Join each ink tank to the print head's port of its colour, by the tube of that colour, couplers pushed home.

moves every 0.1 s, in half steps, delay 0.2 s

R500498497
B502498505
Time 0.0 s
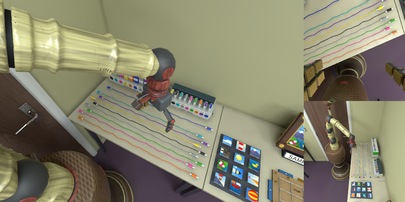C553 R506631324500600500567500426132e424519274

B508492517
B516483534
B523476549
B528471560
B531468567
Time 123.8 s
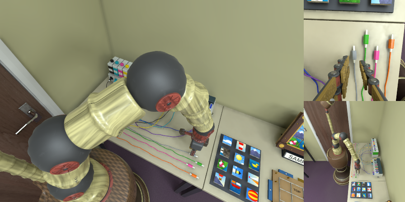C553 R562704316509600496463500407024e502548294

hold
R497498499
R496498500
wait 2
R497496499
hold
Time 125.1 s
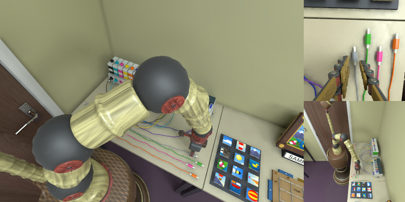C553 R562711316508600497462500408024e506553296

R497512499
R497504499
hold
hold
hold
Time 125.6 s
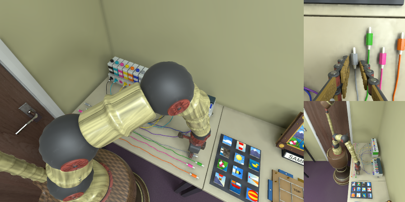C553 R562715316509600497462500408024e508555297

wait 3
R496496497
hold
R497496499
hold
R498496501500500500476
R497496499
hold
hold
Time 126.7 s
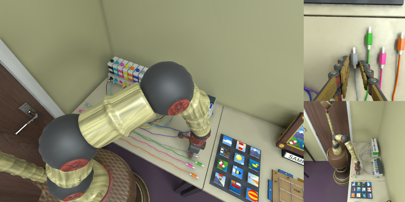C553 R562715316509600497462500408024e508555297

hold
hold
hold
hold
hold
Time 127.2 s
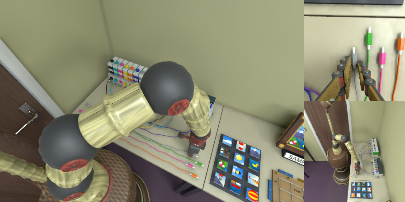C553 R562715316509600497462500408013e508555297

hold
hold
hold
R496492502502498499500
R496474509502490499500
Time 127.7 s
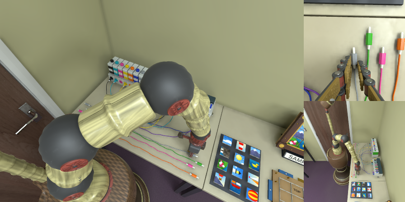C553 R562715316509600497462500408013e508555297

R494454519500482500500
R492446531500472500500
R491448539500464500500
R489460548500462500500
R490468555500462500500
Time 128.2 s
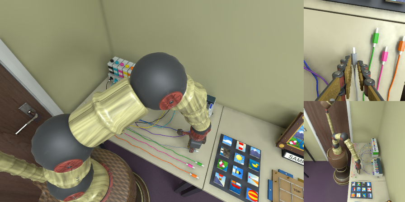C553 R561705322510600499481501402013e502549297

R487480558500462500500
R486488559501462502500
R486494559501460502500
R487494561502460499500
R487496561502462499500
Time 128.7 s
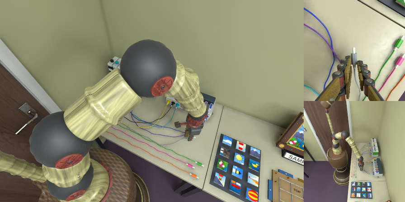C553 R558701338509600502517500401013e498548303

R485496562500462500500
R485496562500462500500
R487494561503462501500
R488494560503462501500
R487496561500460500500
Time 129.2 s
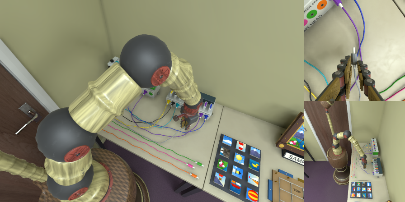C553 R555701355508600505551500414013e497550311

R487494561500460500500
R485496562502462499500
R487498561502462499500
R487504558500462500500
R495512555501462502500
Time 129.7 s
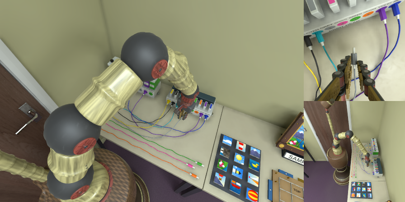C553 R552701371506600507578500437013e496553319

R499522550503466501500
R501524538502480499500
R501522524502492499500
R500510509
hold
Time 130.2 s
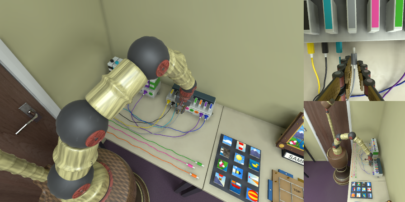C553 R552707383504600508591500458013e499560326

hold
hold
hold
R502498504
R504496507500502500500
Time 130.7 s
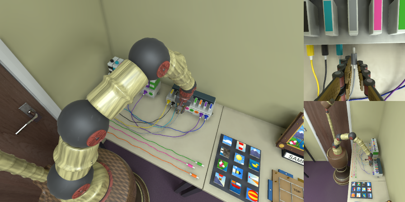C553 R552707383504600509591500458013e499560326

R505496509
R504496512
R505496513
R506494515
R510494524504500498500
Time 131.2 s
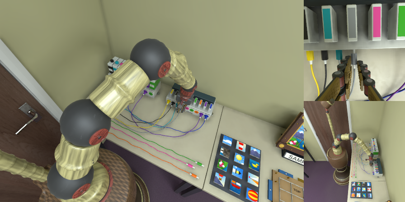C553 R553707386503600508590500457013e500562328

R513492529505500497500
R515490533507500496500
R519488540510500493500
R518486538
hold
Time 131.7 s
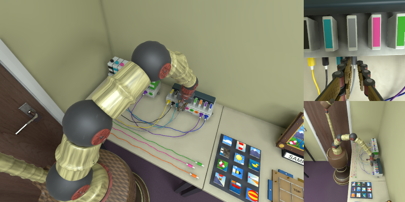C553 R554707389503600508590501457013e501564330

R514490527509500495500
R506492512505500497500
R502496504503500496500
R498496496501500497500
R496496497
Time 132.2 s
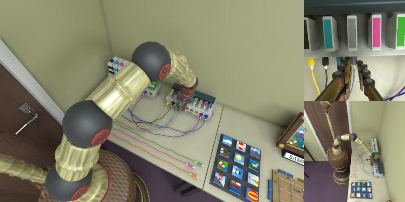C553 R554707389504600508590500457013e501564330

hold
R496496497
hold
hold
hold
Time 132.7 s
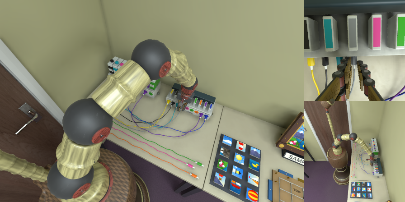C553 R554707389504600508590500457013e500563329

R497496495
R496496493
hold
hold
Re512502514
R496496493500500500511
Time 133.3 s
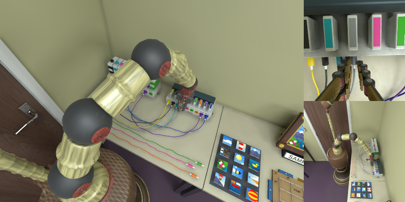C553 R554707388504600509590500457013e500563329

hold
hold
hold
hold
hold
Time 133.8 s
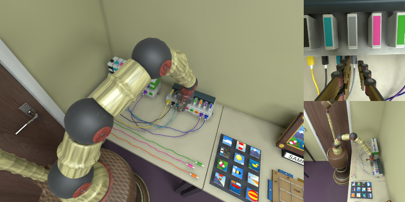C553 R554707387504600509590500457022e500562329

R492488497
R483466489
R463448485500492500500
R439448487500482500500
R418462493498476501500
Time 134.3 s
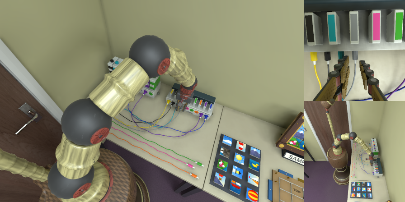C553 R551701386504600509591500459024e497557326

R406478501498474501500
R401490509500474500500
R398496508500472500500
R398496508501472502500
R399496510499472503500
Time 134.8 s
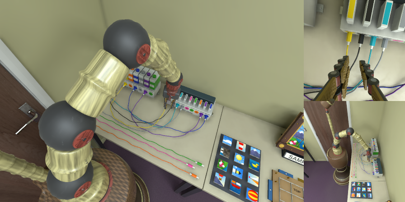C553 R526696386503600509598499482024e483548324

R399498510499472503500
R399500510501472502500
R400498507501472502500
R400498507501472502500
R400498507501472502500
